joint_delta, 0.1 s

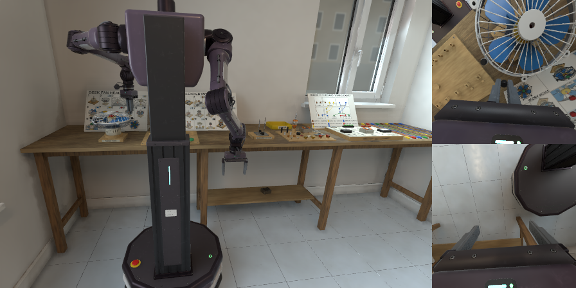R joints -45 -7 28 99 -24 -53 -5, 119 -336 642, 0 0 -100, 0 100 0, 110. L joints 91 48 -107 89 -74 1 92, 506 270 926, -1 0 -100, 64 77 -1, 14. Torso joints 791. Base. Camera -990 -48 1184, 94 -15 -31, -15 -99 3

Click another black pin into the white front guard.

R496496504511494495503500 L524493473435508532509486 T496 B500500500
